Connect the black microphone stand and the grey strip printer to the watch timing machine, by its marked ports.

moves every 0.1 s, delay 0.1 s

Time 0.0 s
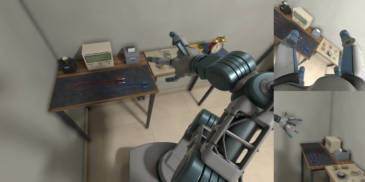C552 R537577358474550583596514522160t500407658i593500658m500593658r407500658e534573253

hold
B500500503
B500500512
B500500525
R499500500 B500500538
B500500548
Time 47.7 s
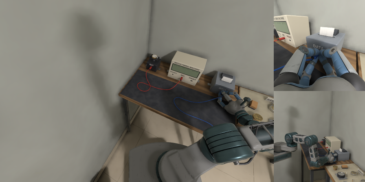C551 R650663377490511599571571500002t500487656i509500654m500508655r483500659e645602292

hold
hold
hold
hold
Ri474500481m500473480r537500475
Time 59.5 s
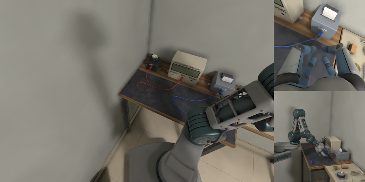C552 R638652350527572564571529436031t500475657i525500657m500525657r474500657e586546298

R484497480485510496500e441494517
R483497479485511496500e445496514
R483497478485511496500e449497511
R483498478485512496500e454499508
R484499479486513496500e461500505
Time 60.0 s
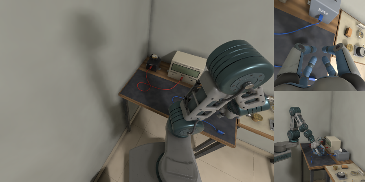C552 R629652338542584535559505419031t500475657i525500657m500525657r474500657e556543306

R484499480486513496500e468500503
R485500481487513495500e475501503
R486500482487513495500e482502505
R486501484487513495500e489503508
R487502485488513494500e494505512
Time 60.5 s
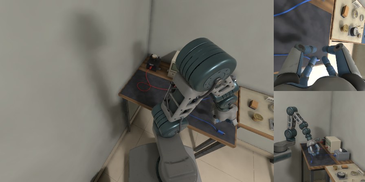C552 R621651326553585504538480410031t500475657i525500657m500525657r474500657e539543308

R489502487488513494500e498507516
R489502488488513494500e501510520
R490503489489513494500e503512522
R491504490489512494500
R493503492491509495500
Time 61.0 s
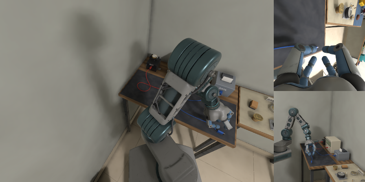C552 R615652317559576473513458410031t500475657i525500657m500525657r474500657e538547316

R494502494494506497500
R496501496497503498500
hold
hold
hold
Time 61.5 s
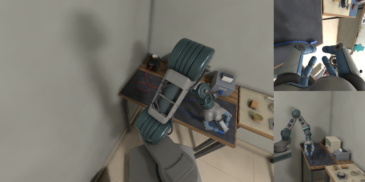C552 R612652314560569460502449414031t500475657i525500657m500525657r474500657e539551323

hold
R503505500498500499500
R507510501496500497500
R511517503494500494500
R514522503493500493500
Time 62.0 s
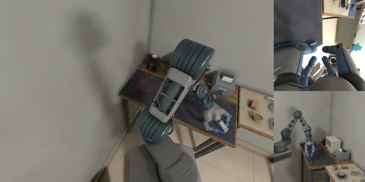C552 R614655314562566458500446416031t500475657i525500657m500525657r474500657e542553326

R513523503494499493500
R511520501495499495500
R507516499497499497500
R504512499
R502508499
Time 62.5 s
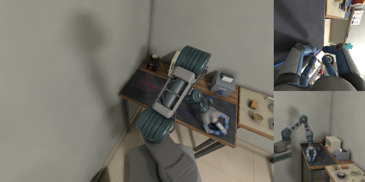C552 R620666314568556452495439421031t500475657i525500657m500525657r474500657e551567340

R501505499t500506500i495500500m500494500r505500500
R500503500t500512500i489500500m500488500r511500500
R500503499t500511500m500488500r511500500
R500502500t500505500i493500500m500495500r507500500
R500502500t500499499i495500500m500496500r499500499
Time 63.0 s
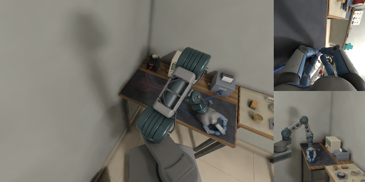C552 R620668314568556453495439421012t500484658i516500657m500515658r481500658e553570341

Rt500509496i491500496m500490495r512500494
R500502500t500522487i474500482m500472481r530500481
R500502500t500531480i462500468m500461467r543500467
Rt500530479i464500468m500463467r544500465
Rt500528480i467500471m500466470r542500466
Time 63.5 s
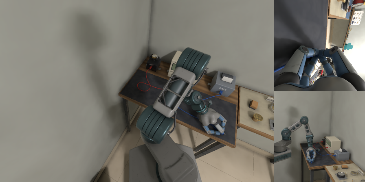C552 R620668314568556453495439421002t500487656i509500654m500508654r483500657e553570342

Rt500528481i467500472m500466471r542500467
hold
R500499500t500528481i466500471m500465470r543500466
R500496500501500500500
R500490500502498501500
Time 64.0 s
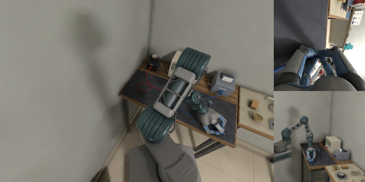C552 R620668314568556453496439421002t500487656i509500654m500507654r483500657e553570341

R500484501504496502500
R499482503507493504500
R498483505509490505500
R496486508510488506500
R495489511510487506500e480477463
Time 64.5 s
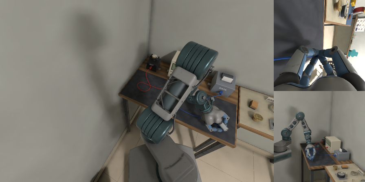C552 R620660316569565468509448415002t500487656i509500654m500507654r483500657e548558331

R494492514511487506500e478483463
R493493516511488506500e480485468
R494493518511488506500e481489470
R494494520512487506500e485492473
R492494521512487505500e488494478
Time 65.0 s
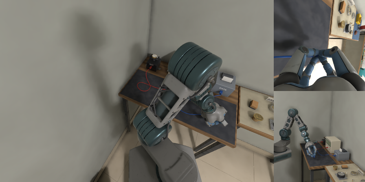C552 R616656326566576499534468412002t500487656i509500654m500507654r483500657e537548313

R492495522512488505500e491496482
R492497525512488506500e496499486
R492497526513488505500
R492499527513488505500
R492500527514489505500
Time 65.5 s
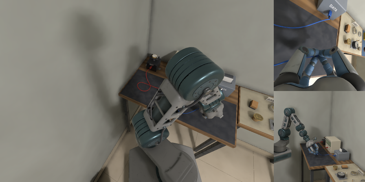C552 R611654340556578530556492417002t500487656i509500654m500507654r483500657e534547304

R492500527514489505500
R492501526514490504500
R492503526514490504500
R493503526514490505500
R494503525515491505500
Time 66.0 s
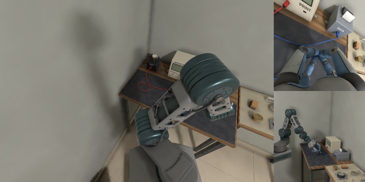C552 R607654355541570558570516431002t500487656i509500654m500507654r483500657e543549302

R494504524515491505500
R495505523515491505500
R496505522514491506500e543522499
R496505521514491506500e547523500
R497506521515492506500e547527499
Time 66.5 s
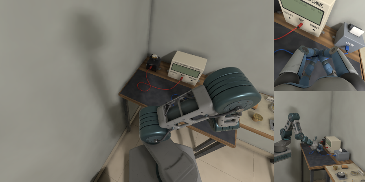C552 R604655368524555580578538450002t500487656i509500654m500507654r483500657e561559301

R497506519515492506500e540534497
R497506518515491507500e538537498
R497506518514491507500e536539501
R499506517514491507500e534541502
R498506516514491507500e531541503
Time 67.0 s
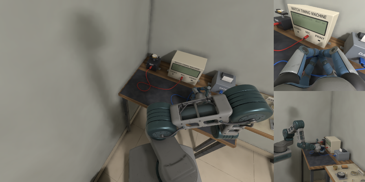C552 R602657379505533594578558475002t500487656i509500654m500507654r483500657e582575300

R499507516513492508500
R499507517511493506500
R500508516508495504500
R500505514504498503500
R500503510502499501500
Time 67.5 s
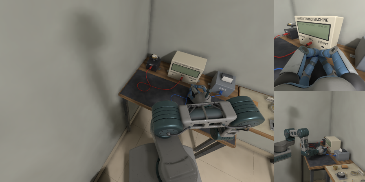C552 R601660388490514599573568498002t500487656i509500654m500507654r483500657e596595304

R500502505501500500500
hold
hold
hold
R499501505500500499500
R499502510500499497500
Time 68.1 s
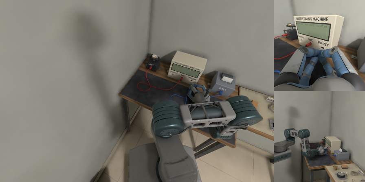C552 R601661390490513599572569498002t500487656i509500654m500507654r483500657e597598307

R500503513500499497500
R501503513500500498500
R503501511
R504500509
R505500507
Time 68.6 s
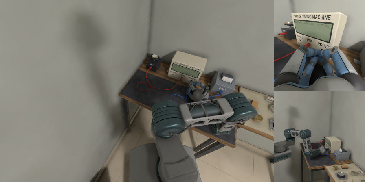C552 R602662396490513599575566499002t500487656i509500654m500507654r483500657e597599312

R504500506
hold
hold
hold
R502500504t500533475i461500462m500460461r548500456
R502500505t500534474i460500460m500459459r549500454
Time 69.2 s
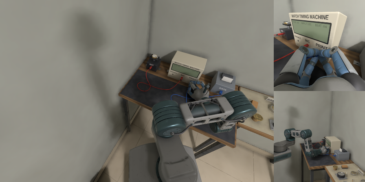C552 R603662398490513599575566499002t500487656i509500654m500507654r483500657e598600314

R503500507t500534473i459500459m500459458
R504500509
R505500511
R506500513500501499500
hold
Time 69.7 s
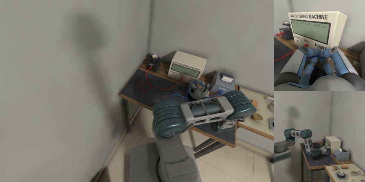C551 R604662399489513599575566499001t500487656i509500654m500507654r483500657e598600315

hold
R502499505
R499499501
R499499499
R498499499t500526482i467500472m500466471r541500468
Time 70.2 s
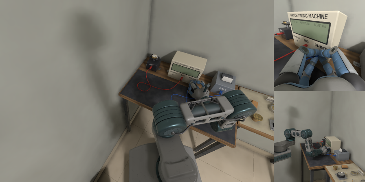C552 R604662399489514599575566499001t500487656i509500654m500507654r483500657e598599314

Rt500510495i487500492m500487492r516500492
Rt500499500i501500500m500501500r499500500
Rt500497500i503500500m500503500r497500500
Rt500496499i504500499m500504499r496500499
Rt500490500i510500501m500511501r492500499
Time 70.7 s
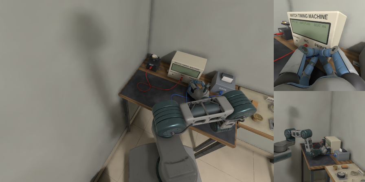C552 R603662399490513599576566499007t500485657i512500655m500510655r480500658e598599314

Rt500489501i510500502m500512502r492500499
Ri510500503m500511503r492500500
Rt500498501m500507502r493500500
R500502499498500501500m500504501r493500501
R500503499497500501500i504500501
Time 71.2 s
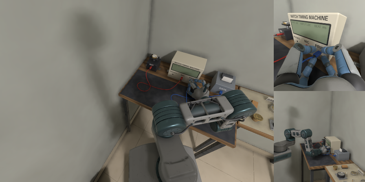C552 R603662399490513599575566499031t500473657i522500656m500523657r474500656e597599314

R500502497498500501500i505500501r494500501
R501500494
R503496488499500500500i503500501r496500501
R503490483497499500500t500493500i507500500m500508500r491500500
R501483479495498498500t500481500i518500500m500519500r483500500
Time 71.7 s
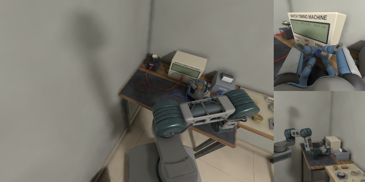C552 R604661396490517598574567496031t500475657i527500657m500525657r468500657e597596312

R498478478492497496500t500471500i528500500m500530500r475500500e481464486
R494475480490495492500r482500500
R492475481490494488500
R491475482490493486500
R491475482489492486500m500502500
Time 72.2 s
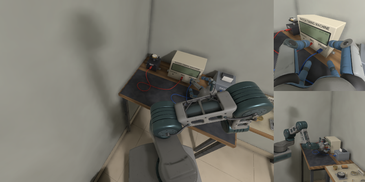C552 R602650385487532594582557492089t500446657i553500658m500554658r445500658e586576305

R490475483489492486500
R490476483489493486500
R490476484490493487500
R491478485491494488500
R494484489493495491500
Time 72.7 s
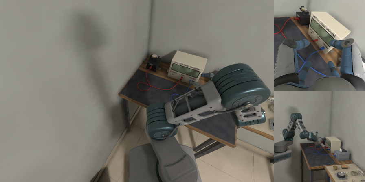C552 R597637375486553584594533495092t500445657i555500657m500556657r445500657e566557303

R496490493495497494500
R498496497497498497500
hold
hold
hold
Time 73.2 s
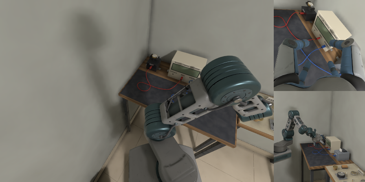C552 R595633371488561579597523497092t500445657i555500657m500556657r445500657e557552303

hold
hold
hold
hold
hold
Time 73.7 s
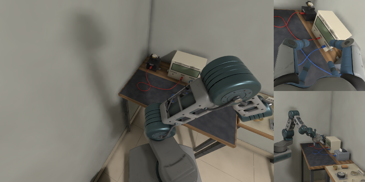C552 R595633371488561579597523498092t500445657i555500657m500556657r445500657e557552303

hold
hold
hold
hold
hold
